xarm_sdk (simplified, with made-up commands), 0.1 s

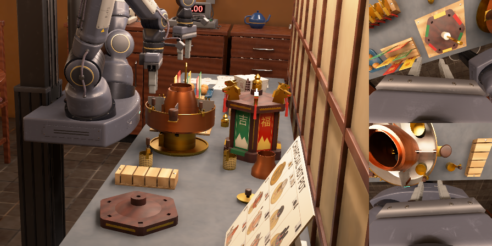R 244 -55 230, 0 0 -100, 6 -100 0, 36. L 284 410 261, 0 0 -100, -41 -91 0, 44. Base. Camera 560 -1842 651, -11 95 -28, 99 13 4
right.set_servo_cartesian([244.4, -54.8, 230.3, -179.9, -0.3, 3.2])
right.set_gripper_position(277)
left.set_servo_cartesian([284.4, 409.5, 261.0, -179.9, -0.1, -24.4])
left.set_gripper_position(340)
base.move(0.0, 0.0, 0.0)

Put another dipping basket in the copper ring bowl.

right.set_servo_cartesian([247.6, -93.8, 211.9, -180.0, -0.3, 3.2])
left.set_servo_cartesian([284.4, 409.4, 261.1, -179.8, -0.1, -24.4])
base.move(0.0, -0.1, 0.0)
